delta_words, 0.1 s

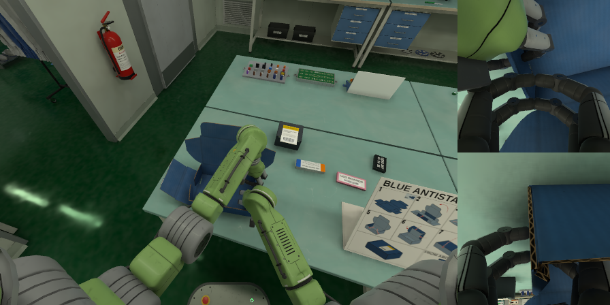R 98 756 353, 3 89 46, -99 -4 15, 4, tips 19 -10 129, 18 10 129, -18 10 128, -18 -11 129. L 88 688 400, 9 100 3, -86 6 50, 0, tips 19 7 129, 18 -5 129, -18 -4 129, -18 7 130. Base. Head 0 52. Camera 1606, 0 79 62, 100 0 0

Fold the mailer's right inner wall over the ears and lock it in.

R right 0 tipaway 0 close 4t500517488i500474479m500475480r500526479 L down 2 tipaway 0t500501500i500498500m500500499r500500499 B500500500 E501500
